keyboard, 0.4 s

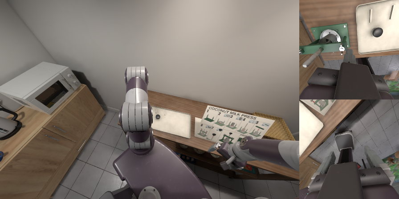R 373 610 81, 0 100 0, 68 0 -73, 94. L -61 719 467, 0 100 0, 82 0 -57, 0. Base. Head 47 52. Camera 874, 0 79 61, 100 0 0

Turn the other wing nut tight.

R> s1 L> a30 w5
